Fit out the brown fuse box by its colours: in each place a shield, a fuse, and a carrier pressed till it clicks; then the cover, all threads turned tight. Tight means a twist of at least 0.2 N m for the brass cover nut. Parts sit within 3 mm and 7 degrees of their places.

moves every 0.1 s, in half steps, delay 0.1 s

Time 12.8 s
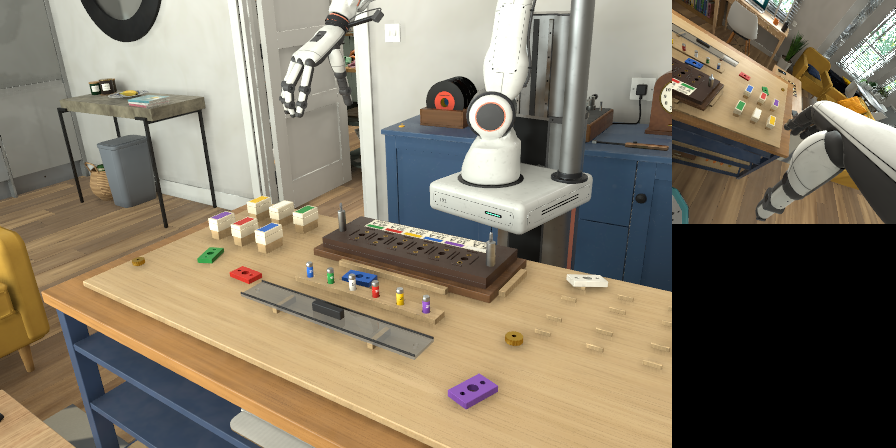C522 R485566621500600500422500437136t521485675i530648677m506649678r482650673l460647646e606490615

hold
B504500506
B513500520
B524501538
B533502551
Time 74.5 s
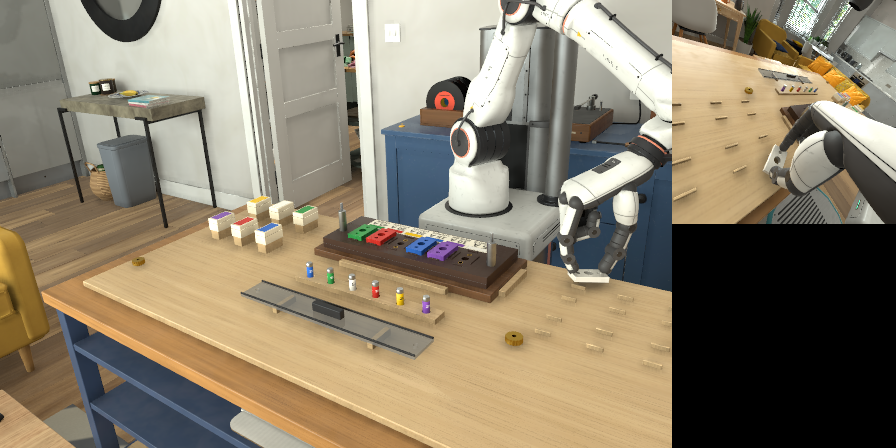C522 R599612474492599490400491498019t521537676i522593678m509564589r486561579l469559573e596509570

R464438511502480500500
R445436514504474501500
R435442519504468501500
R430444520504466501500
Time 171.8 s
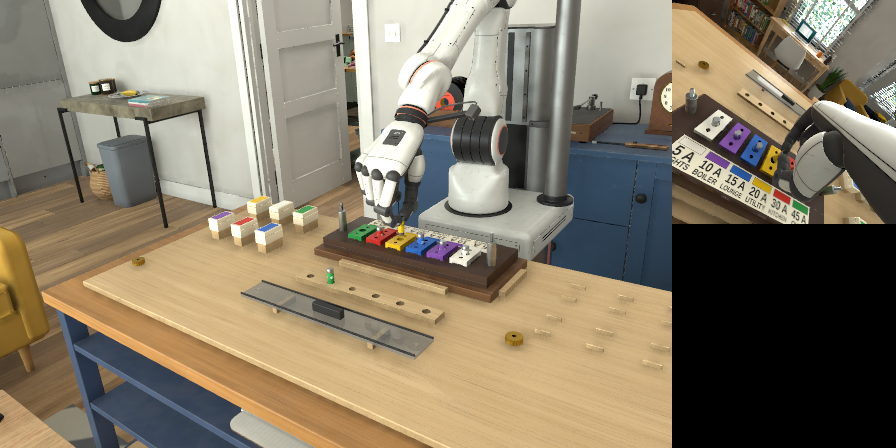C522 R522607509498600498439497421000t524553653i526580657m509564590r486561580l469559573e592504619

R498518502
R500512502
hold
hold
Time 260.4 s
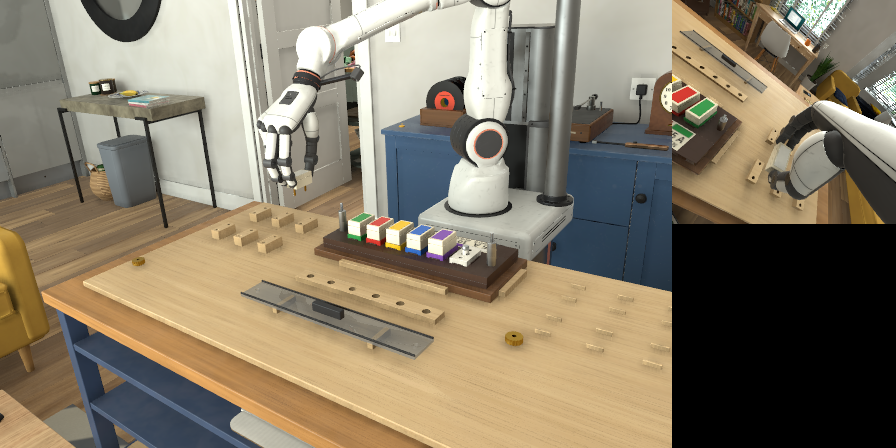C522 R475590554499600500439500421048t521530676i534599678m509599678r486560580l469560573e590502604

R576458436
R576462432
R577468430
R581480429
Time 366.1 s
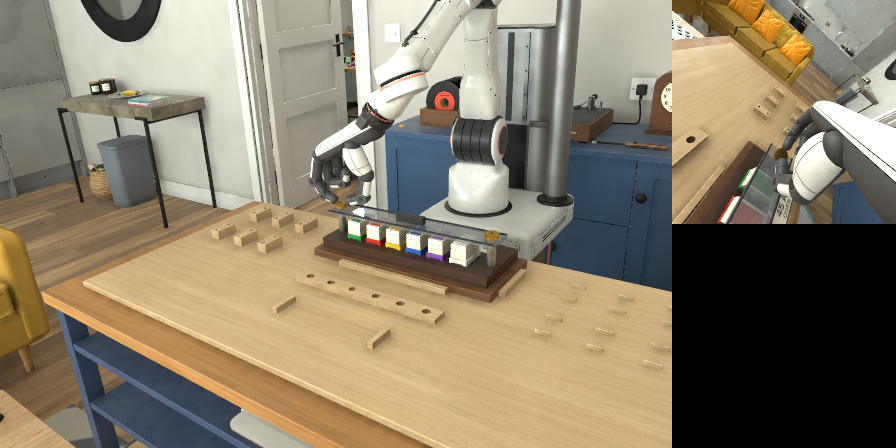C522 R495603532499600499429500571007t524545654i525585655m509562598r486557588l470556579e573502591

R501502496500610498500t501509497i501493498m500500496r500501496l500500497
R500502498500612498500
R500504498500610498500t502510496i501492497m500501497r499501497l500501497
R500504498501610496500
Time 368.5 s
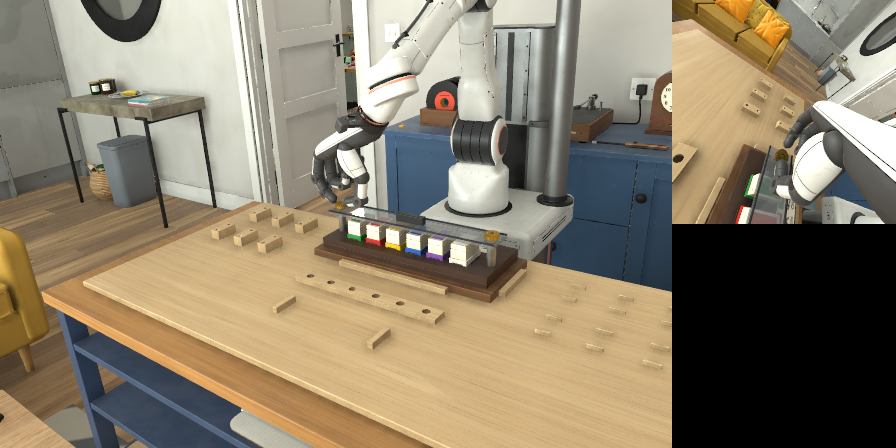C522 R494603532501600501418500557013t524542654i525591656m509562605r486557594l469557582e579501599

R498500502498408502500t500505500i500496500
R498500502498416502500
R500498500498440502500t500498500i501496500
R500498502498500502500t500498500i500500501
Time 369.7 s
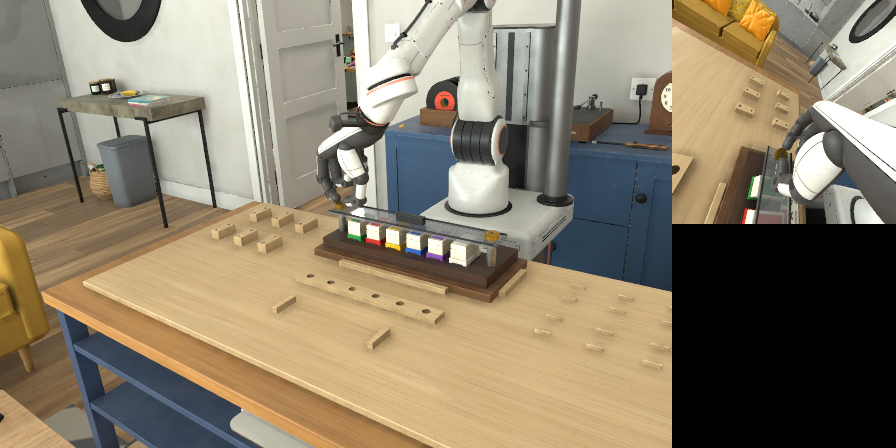C522 R495603531499600499458500591006t524546654i526585655m509562596r486557586l470557577e567505582

R500504498500608498500m500500496r500501496l500501497
R498504498500612498500m500501496r500501496l500501497
R498504498498610498500
R498504500498610498500m500502498r499502498
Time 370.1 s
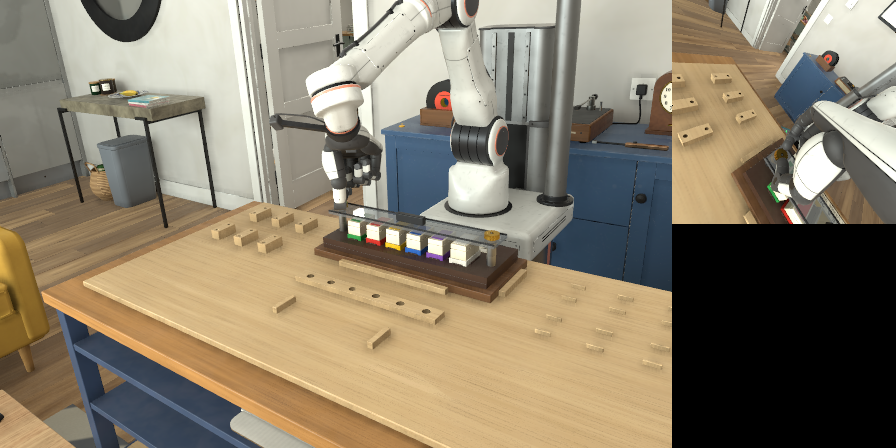C522 R496603530499600500539500592006t523546654i525585656m509562590r486558581l469559573e553511572

R498504500498610498500
R498504502498608498500t502507497i501495498
R498504502496604497500t500502500i500499500m500499501r500499500
R498504502496594499500t500499500i500501500
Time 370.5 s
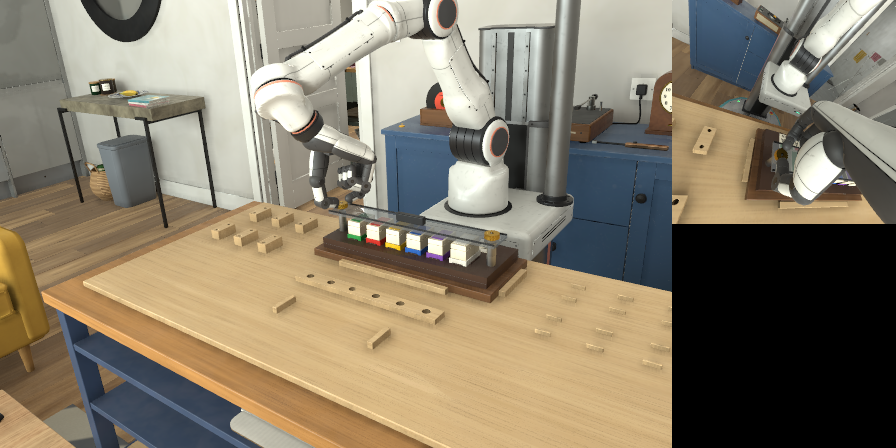C522 R495603529499600501594500535007t523546654i525585655m509564589r486559580l469559573e545514575

R499502504498558500500i500502500
R501502504496522499500t501498500i500503500
R502502502496504499500t501497500i499503500
Rt501497500
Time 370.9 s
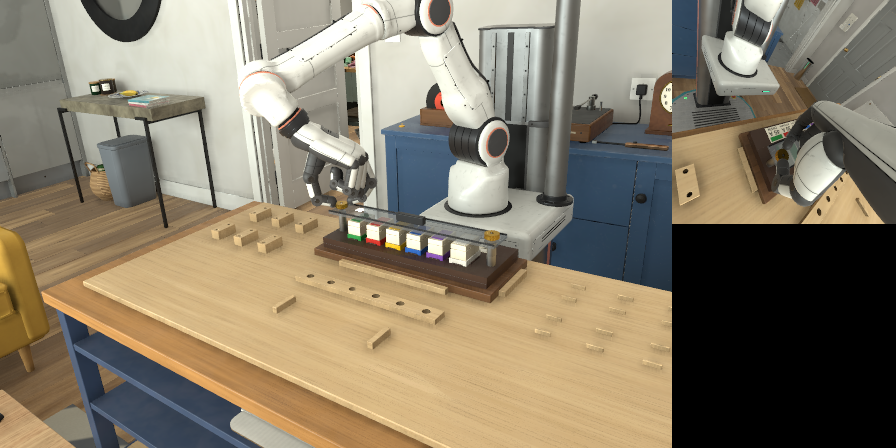C522 R495603529500600501600500500010t523544654i525587655m509563590r486558580l469559573e545512579

Rt501497500
Ri500501500
R502498500t501500501i500502501m500499506r500499503l500500503
Rm500498510r500499508l500499505
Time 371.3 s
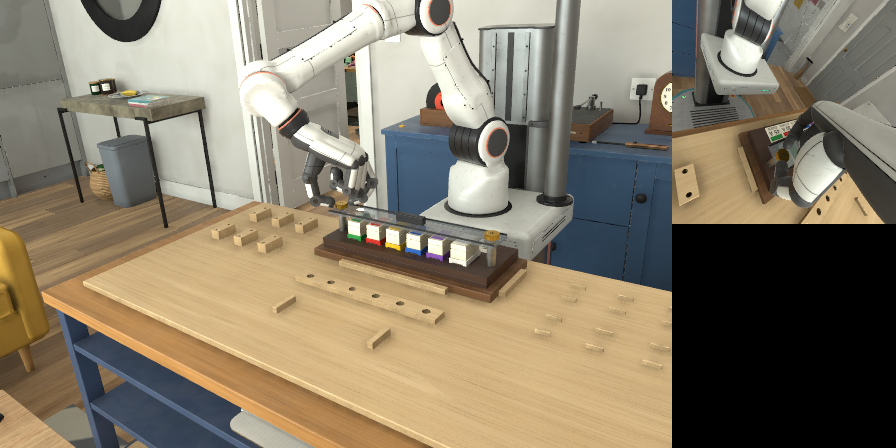C522 R495604530500600500600500500014t524541654i525589656m509563590r486558580l469559573e545512579

Rm500499510r501499507l501496506
R502498502t500501500m499500508r500500504l501497506
Rm499501505r500500503l500500504
Rr500500503l500501504
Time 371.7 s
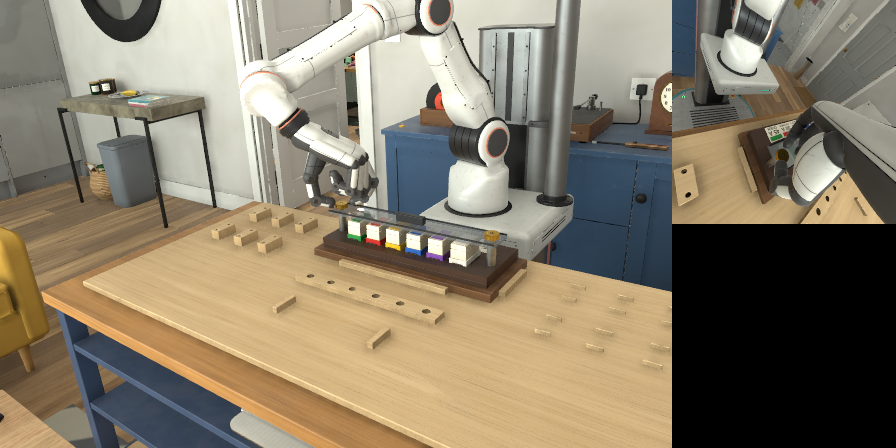C522 R495603529500600500600500500013t524542655i525591656m509561603r486557588l469556581e545512579

R502498502500478500500r500500503
R504498503500438500500r500500503l501499501
R504498501500408500500l501499501
R504496501502394500500
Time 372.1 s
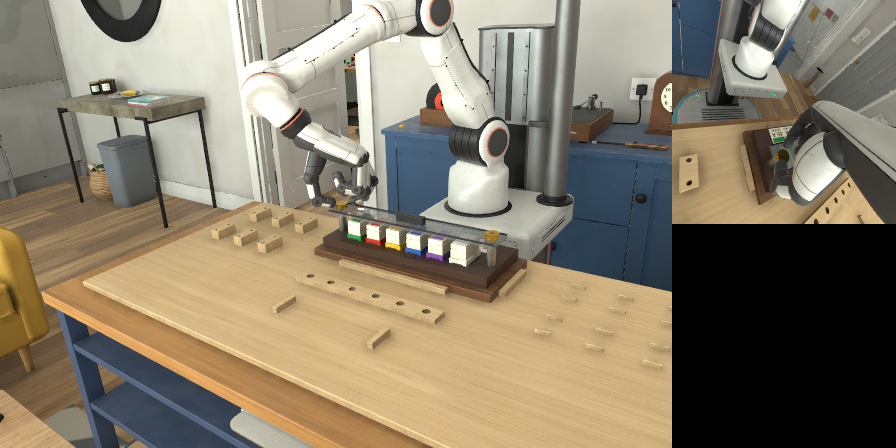C522 R495603530500600499596500530013t524542655i525591657m509562604r486557592l469556584e545513575

R504496503502390500500
R503498505502390502500
R501496506504390503500m500500501r500500501
R499496504504390503500
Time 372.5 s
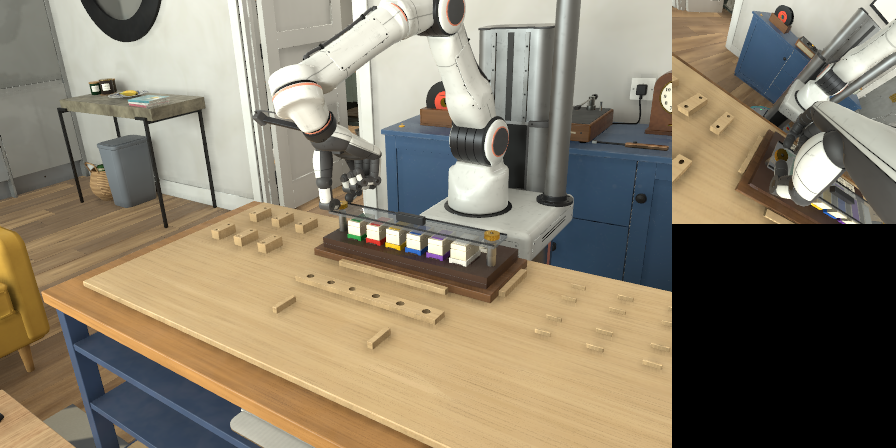C522 R496603531500600499534501594013t524542655i525591657m509562604r486557593l470556584e555510573

R499498504502390500500
R499498506502392500500
R499496506502392502500
R499496504500390502500
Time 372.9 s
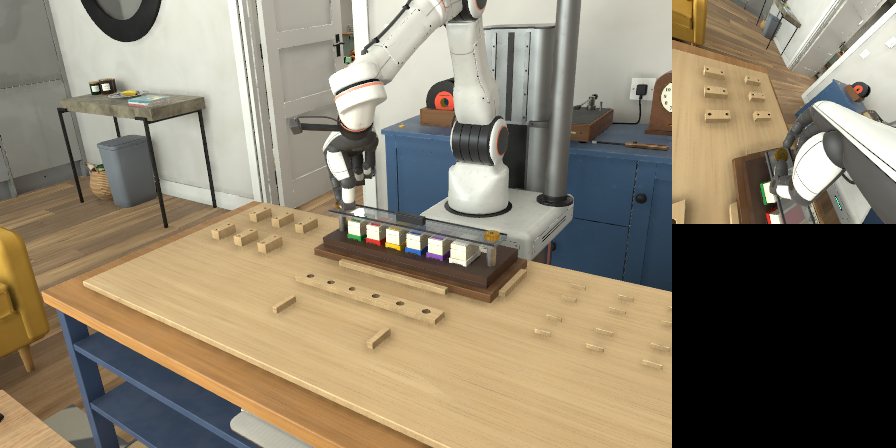C522 R495603531501600500463501593013t524542655i525591657m509562605r486557594l470555584e569504585

R497496504500390502500
R498498502500394502500
R498498502498398502500t500504500i500496500
R498498502498412502500t500505500i500495500
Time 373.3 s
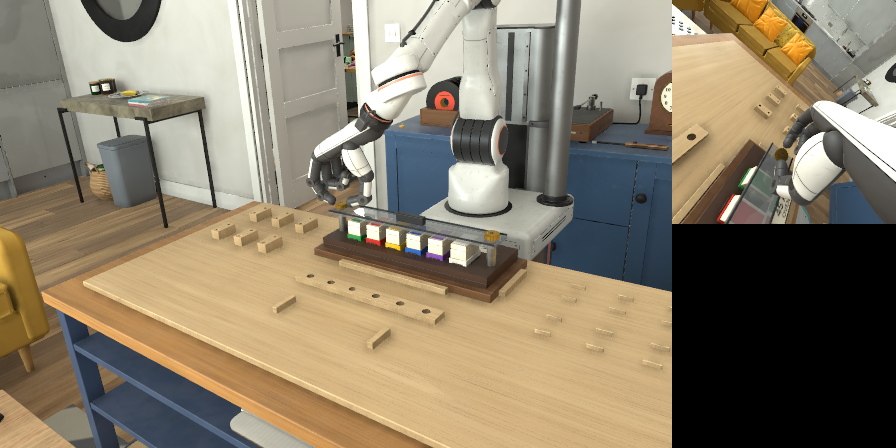C522 R495603531502600501407501537013t524542655i525591657m509562605r486557594l470555584e583501605

R500498502498422502500i500495500
R500500500498446502500t500499500i500499500
R500500502497502504500t500502498i501495497m500500499r500500498l500500499
R500500500497554504500t501506497i502492496m500500495r500500496l501500496
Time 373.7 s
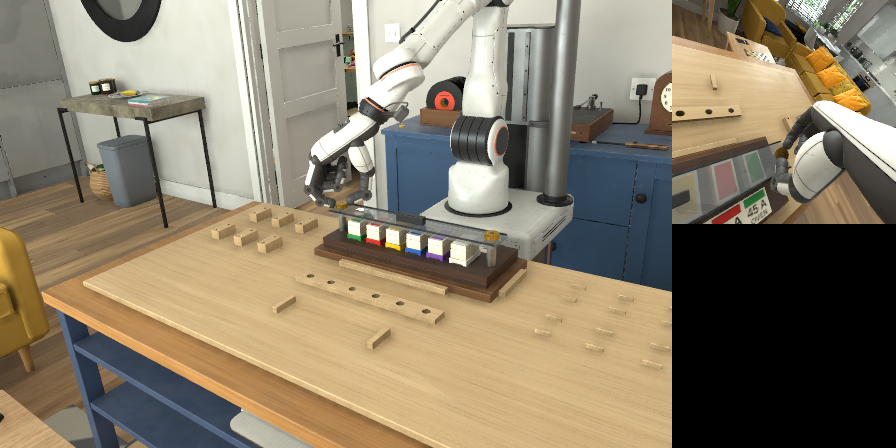C522 R494603532501600501400501492008t524545655i525588657m509562605r486557594l470555584e589502612

R502500498498582502500t501509496i502490495r500500496
R502498500500596500500m500500495r500500496l501501496
R502498498502602500500t501509497i501490496m500500496r500500496l501501496
R502500498502606500500m500500496r500500496
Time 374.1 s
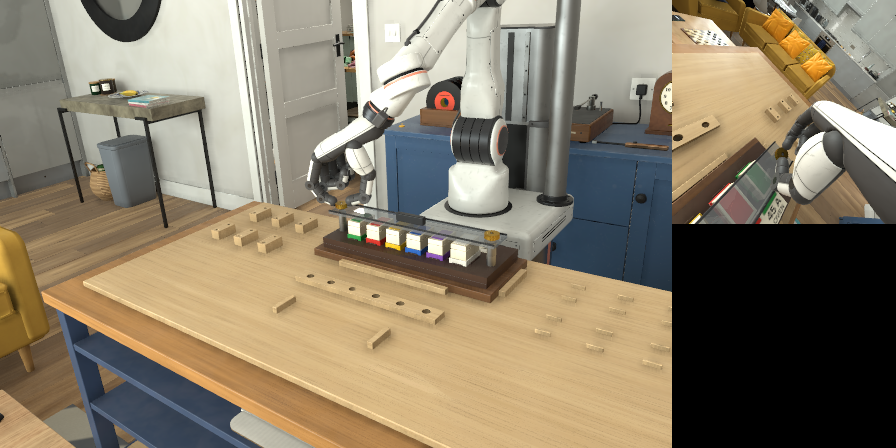C522 R495603532500600499414500552006t524546654i526585656m509562599r486557588l470556579e577502597

R502500498500610500500t501510496m500500496r499501496l500501497
R502500498500612498500t502511496m500500496r499501496l500501497
R502502498501610496500m500500496r500501496l500501497
R500502498501610496500m500501496r500501497l500501497
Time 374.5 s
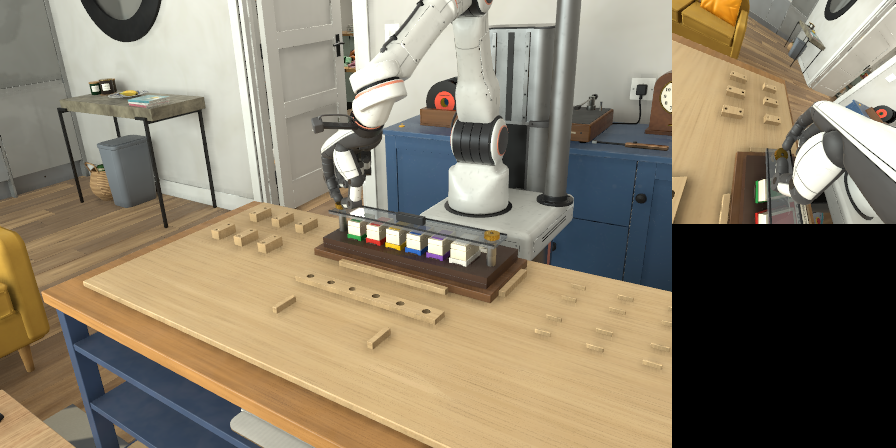C522 R496603531499600499480501598006t524546655i525585656m509562593r486557583l470558575e563506578

R500502498500610498500
R500502498500610498500m500502498r499502499l500501499
R500502500500610498500
R500502500498610498500
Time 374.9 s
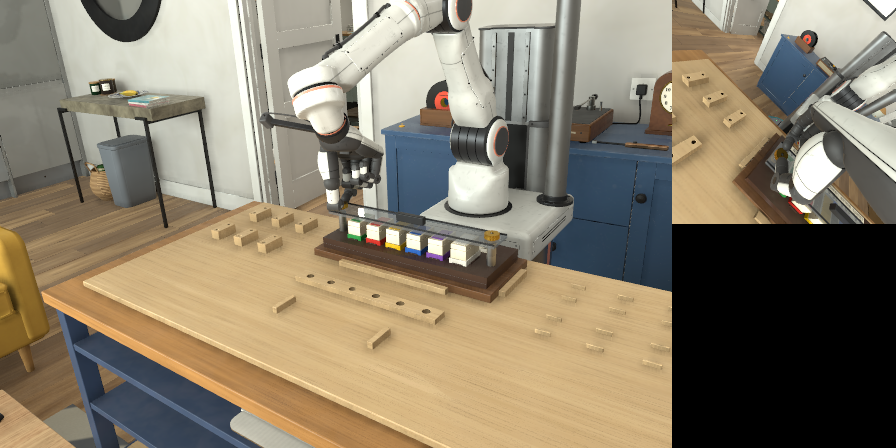C522 R496603530499600500558500581007t525546654i525585656m509564590r486559581l469559573e549513572

R500502502498610498500t501507498i501495498r500501499
R500502502498606498500t500501500i500499500r500499500
R500502502498584500500t501500500i500501500m500499500r500499500
R501500504496510499500t502499500i500502500
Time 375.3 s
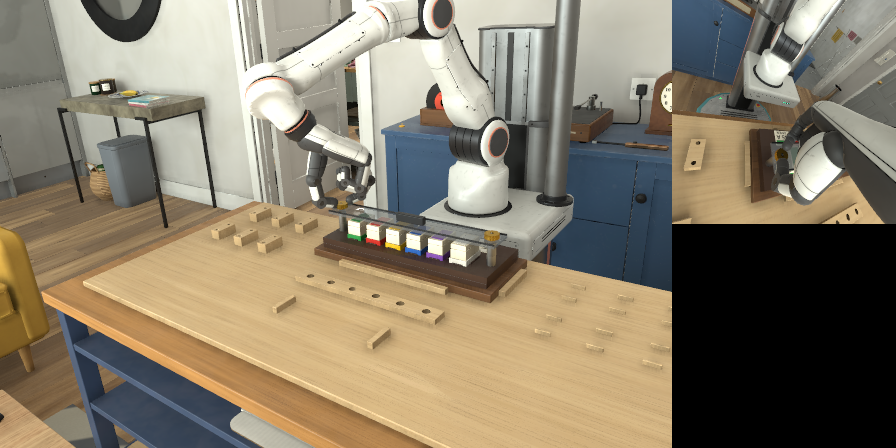C522 R495603529500600501599500516008t522545655i525585656m509564589r486559580l469559573e544513577

R503500507496436499500t503499500i500503500
R503500505498402500500t502498500i499503500
R504498503500392500500t501497500i499503500
R504496503502390500500
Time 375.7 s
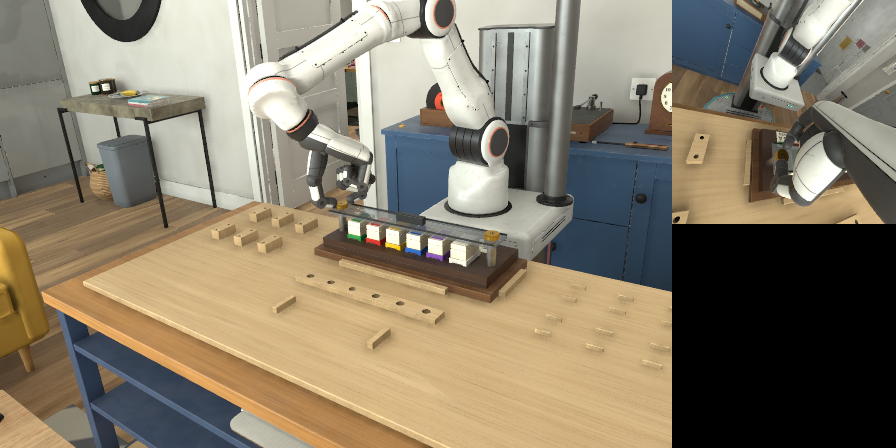C522 R495603530500600499575501566013t524542655i525589656m509563589r486558580l469559573e548513573

R503496505504388501500t500499500i500502500m500500504r500499503l500499502
R501496506504388503500t500501500m500499508r500500505l501497504
R499498504502390502500m500500508r500499505l501496505
R499496504502390500500m500500509r500499508l501498507
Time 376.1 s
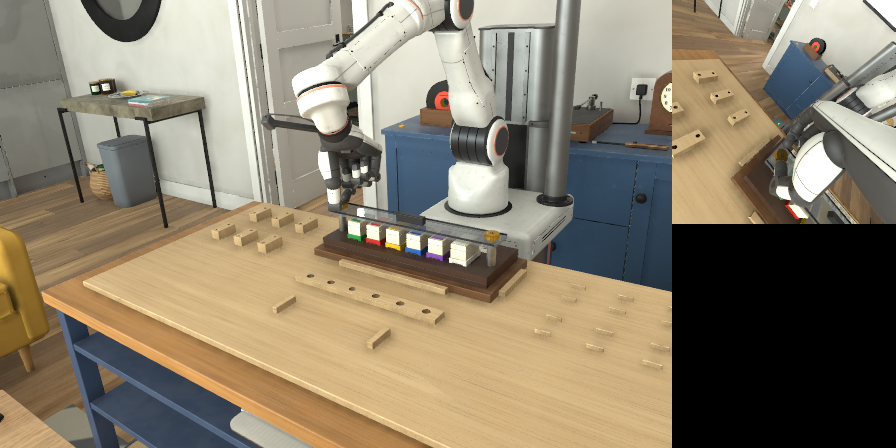C522 R496603531500600499512501599014t524541655i525591656m509562596r486558584l469557576e560508576

R497496506502388500500m500500508
R497496506500390502500m500500503r500501505l500501504
R497496504500390502500m500500503r500500503l501500503
R498496502500392502500
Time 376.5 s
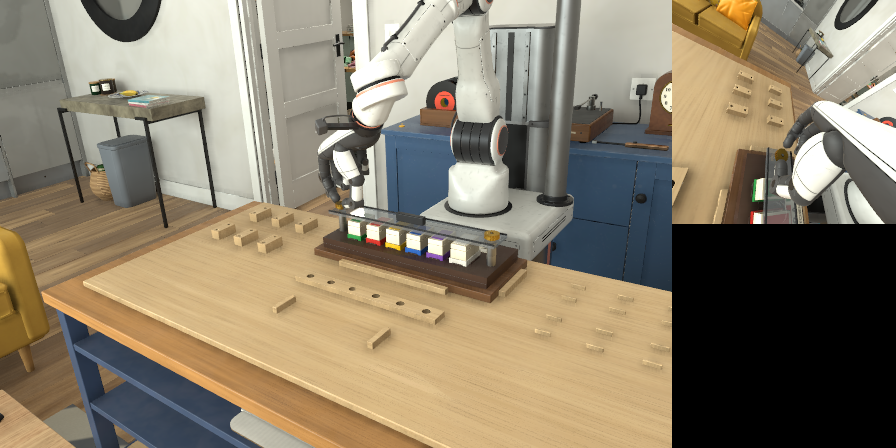C522 R495603531501600500435501576013t525542655i525591656m509562603r486557592l469556583e575502593

R498498502498396502500
R498498502498404502500r500500501
R500498502498414502500
R500498500498426502500
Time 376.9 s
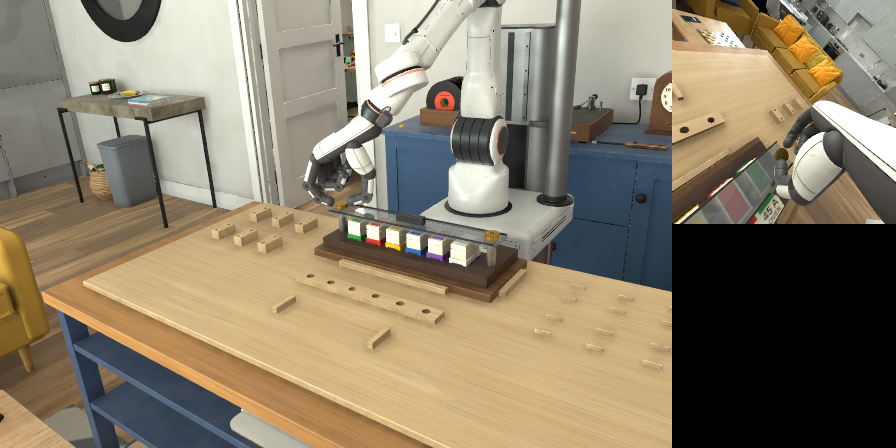C522 R494603531502600501400502503013t525542655i525591656m509562605r486557594l470555584e587502610

R498496502497454504500
hold
hold
hold
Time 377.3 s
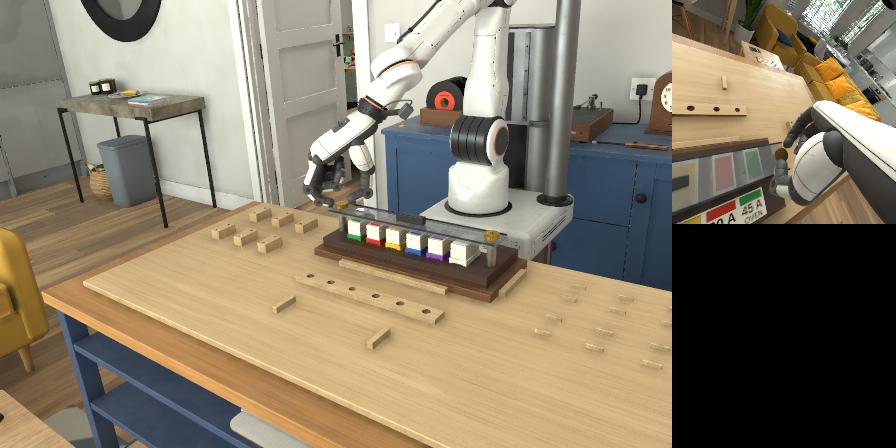C522 R494603531500600501401500483013t525542655i525591656m509562605r486557594l470555584e591503613

R500498500498500500500
R500500500
R498502500
R498506498
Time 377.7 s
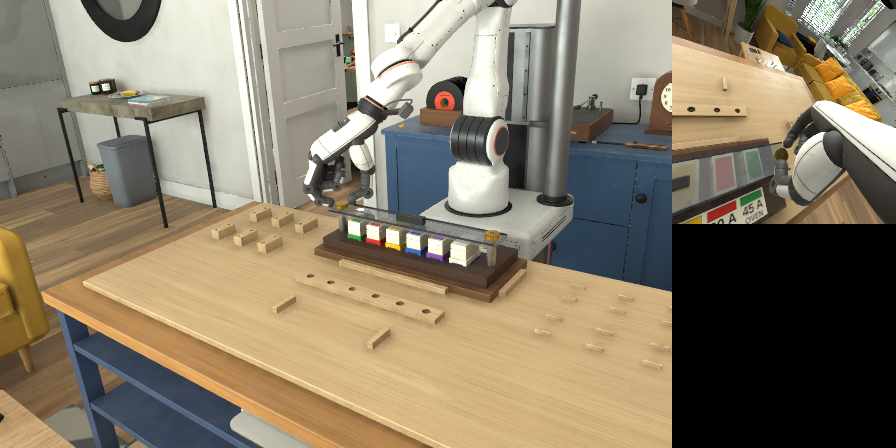C522 R494603531500600500401500483013t525542655i525591656m509562605r486557594l470555584e591503613

hold
hold
hold
Rt500505500i500495500
hold
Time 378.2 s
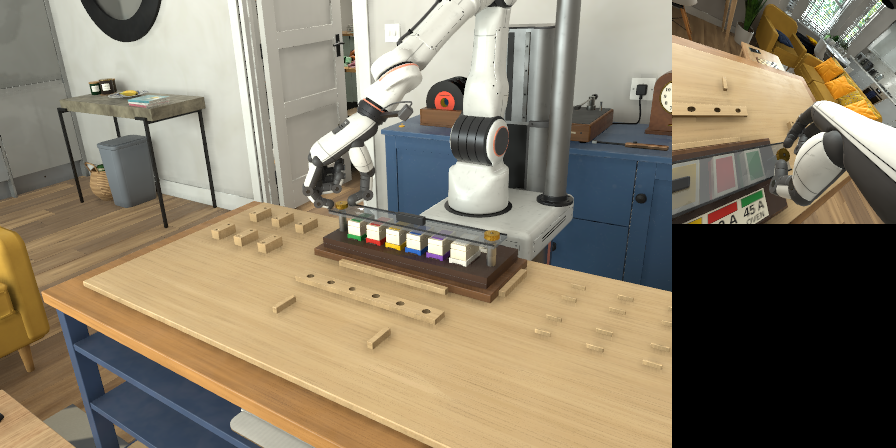C522 R494604531500600500401500483013t525542655i525591656m509562605r486557594l470555584e591503613

Rt500499500i501495500
Rt500502499i500497499
Rt501511495i502489495m500500497r500501497l500501497
Rt502520491i503483490m500499495r500500496l501500496
R500500500500518500500t503521490i504481489r500500496l501501496
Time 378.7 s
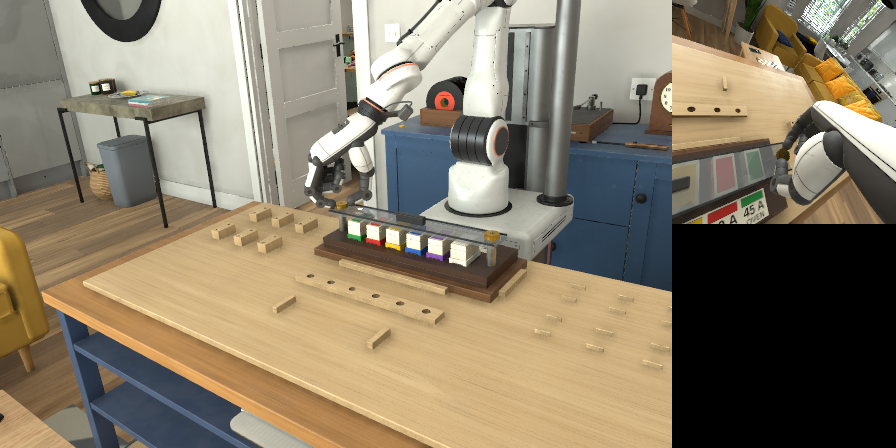C522 R494604531500600500401500483007t524545654i525586656m509562603r486557592l470556582e591503613

R502500500500550500500t503522491i504480490m500500495r500500496l501501496
R502498502500572500500m500500495r500500496
R502498502500586500500m500500496r499501496l500501497
R502500500502596500500t506522489m500500496r499501496l500501497
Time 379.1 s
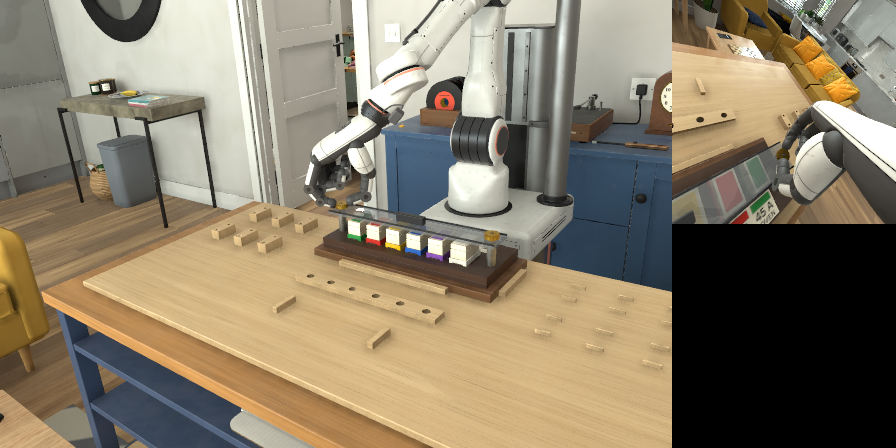C522 R494603531500600499403500523006t521546655i526584656m509561596r486557587l470557578e583501605

R502502498502602498500m500500496r500501496l500501497
R502502498502604498500m500500496r500501496l500501497
R504502499502606498500t509522489m500501497l500501497
R506502499500606498500m500502498r499502498
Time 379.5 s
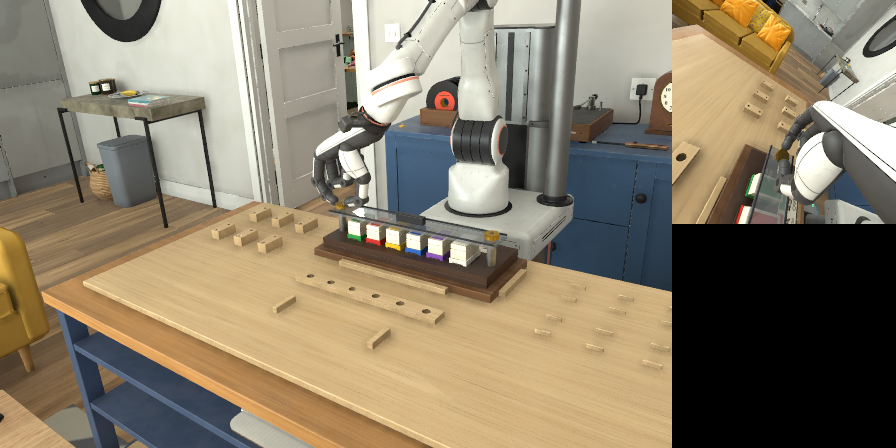C522 R494603531499600499445500584005t519546655i527585656m509561592r486558582l469558574e569504585

R506502499501576496500
R504502499501534496500m500501498r500502499
hold
Rt513522489r500501499
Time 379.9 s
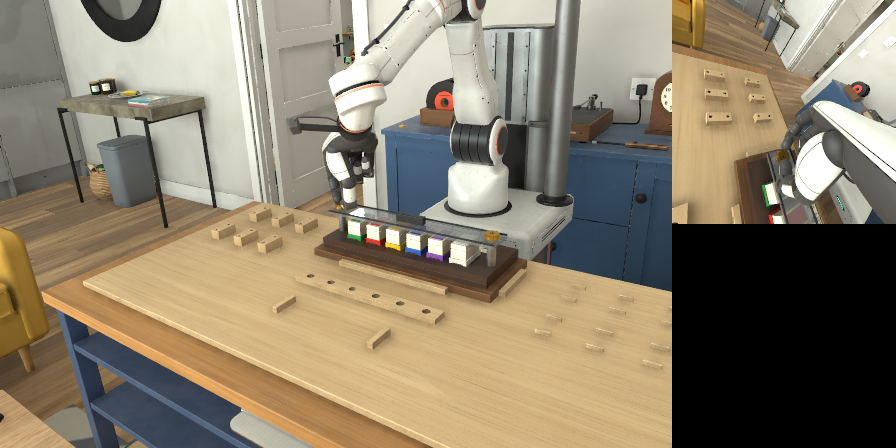C522 R494603531499600500485500599006t517547655i527585657m509564589r486560580l469559572e563507578

Rt512520490i502483490
Rt506509496i500492496
R506500499t500499500i499500500
R506498501i500501500
R504496501t499497500i500502500
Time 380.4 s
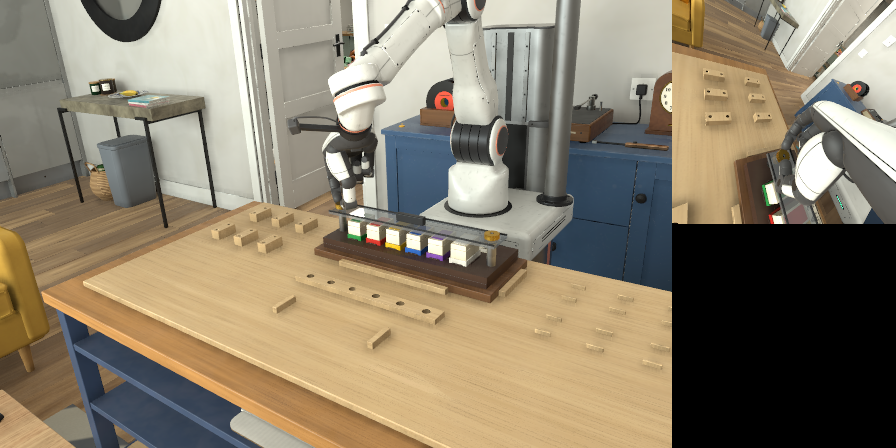C522 R495603531500600500485500599007t518547654i526586657m509564589r486561580l469559572e563507578

R502494500500490500500t499497500i500502500
R500490500500474500500t500495500i500504500
R500480502500464500500t503491501i499509500m500499507r500498506l501498505
R502472502500462500500t503487502i497513501m500499508r500498505l500498505
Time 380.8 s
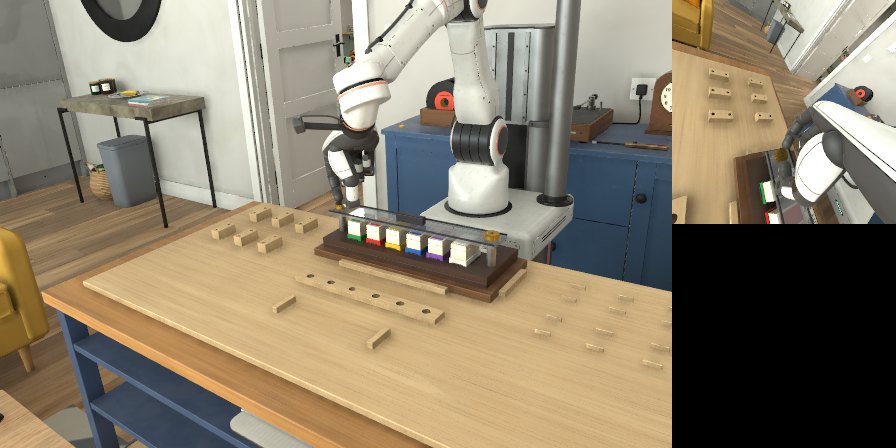C522 R495602530500600500473500596013t517542654i527590657m509563589r486561580l469559572e566505581

R502460502500462500500t501486511i496514510m500500508r500498509l501498508
R500450502500462502500t501491510m500500509
R500438502500462500500i498505506m500499508r500499507l501499506
R502430502500462500500t501500501m500499506r500500503l500500502
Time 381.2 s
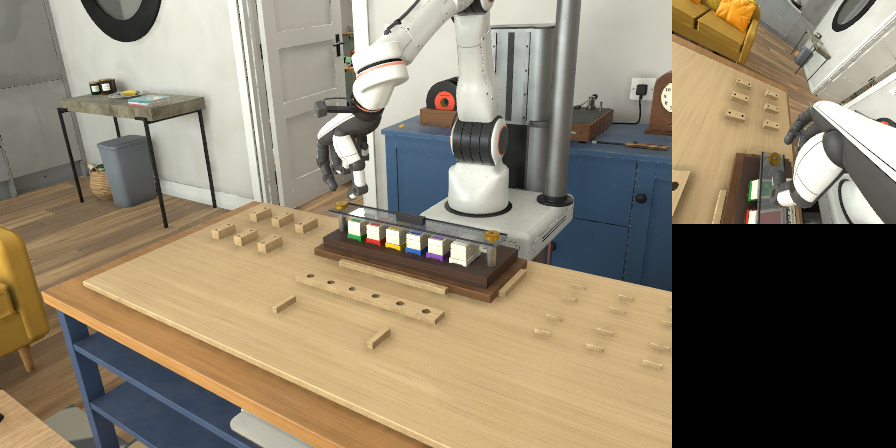C522 R495592531500600500446500584036t520527665i522606666m509562601r486558590l470556581e573502590

R500428502500460500500t501500500r500500503l500500502
R502434502500462500500t500499500
R500446502500462500500t501499500
R500458502498462502500t500499500
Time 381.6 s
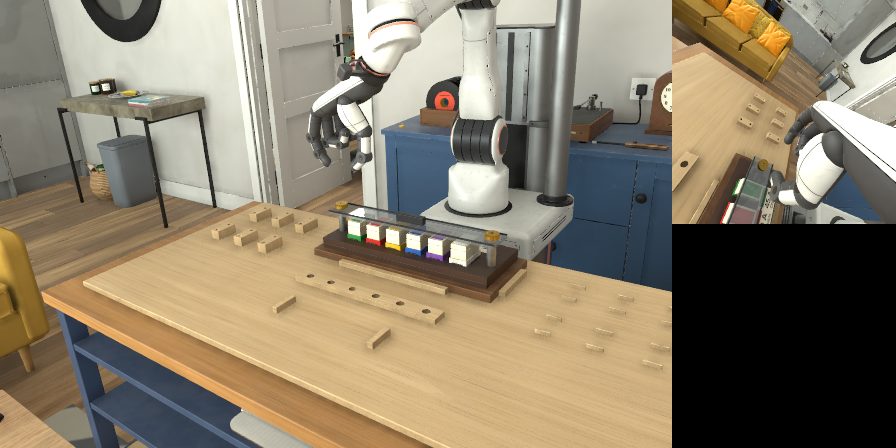C522 R495577531500600501424500565037t521526665i522606667m509561605r486558594l469556584e580501600

R500474502498474502500
hold
R500500500500498500500
hold
